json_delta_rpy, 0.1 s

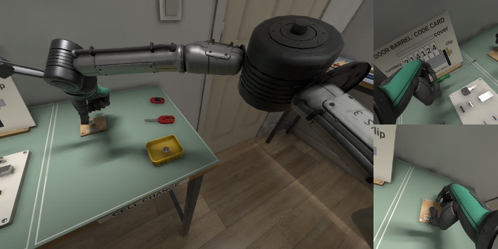R 596 162 894, 1 19 -98, 100 0 1, 13, tips 17 27 106, 17 66 108, 6 44 74, -10 40 66, -21 39 60. L 501 441 970, 4 -29 -96, -98 -17 1, 2, tips 18 -33 107, 19 -57 108, 7 -44 68, -10 -41 61, -20 -38 55. Base. Head -14 27. Camera 202 -21 1188, 71 -21 -67, -23 -97 6

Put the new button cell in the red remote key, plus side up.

{"right": {"position": {"x": -1.2, "y": 0.1, "z": -7.1}}, "left": {"grip": 0.00}}
